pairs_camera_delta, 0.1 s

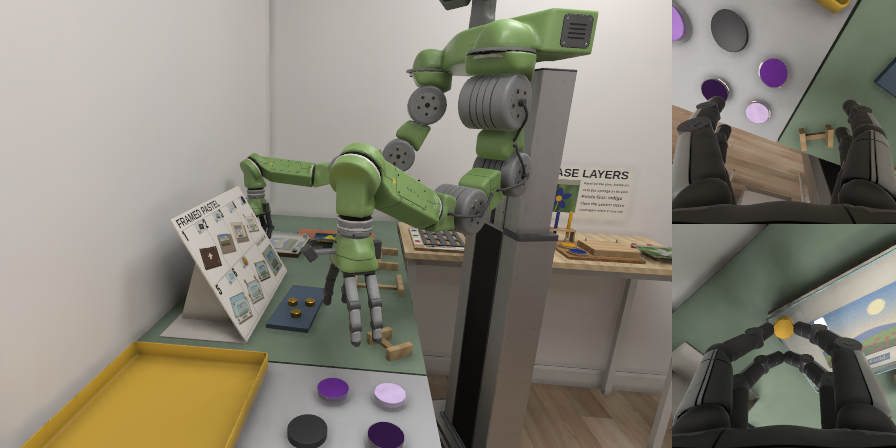R -265 57 1419, 3 98 21, 59 -19 78, 20, tips 18 -17 146, 18 18 146, -18 6 143, -18 -7 142. L 25 161 722, -4 97 25, -32 -25 91, 126, tips 18 74 147, 18 -74 147, -18 -74 147, -18 74 147. Base. Camera 478, 4 -97 -26

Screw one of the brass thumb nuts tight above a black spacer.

R: position x=-7 y=+1 z=-5 rotation rx=-0.7 ry=+27.1 rz=+7.3 grip=-14 thumb thumb_x=+0 thumb_y=+10 thumb_z=-4 index index_x=+0 index_y=-14 index_z=-5 middle middle_x=+0 middle_y=-2 middle_z=-1 ring ring_x=+0 ring_y=+2 ring_z=-1 | L: position x=+0 y=+0 z=+0 | base forward=+0 left=+0 turn_left=+0.0
